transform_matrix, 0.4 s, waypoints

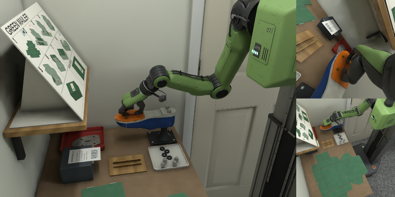R 455 -313 919, -1 -34 -94, 100 -3 0, 10, tips 18 29 106, 18 64 108, 7 45 63, -10 43 56. Base. Camera 598 630 1494, -20 -86 -46, -98 22 0
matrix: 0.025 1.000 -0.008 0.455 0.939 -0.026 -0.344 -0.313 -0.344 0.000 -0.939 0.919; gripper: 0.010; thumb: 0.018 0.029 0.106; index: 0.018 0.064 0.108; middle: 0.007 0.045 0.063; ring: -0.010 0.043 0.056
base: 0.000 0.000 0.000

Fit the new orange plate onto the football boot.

matrix: 0.024 1.000 -0.009 0.455 0.939 -0.025 -0.342 -0.313 -0.343 0.000 -0.939 0.918; gripper: 0.014; thumb: 0.018 0.026 0.107; index: 0.018 0.067 0.108; ring: -0.010 0.044 0.056
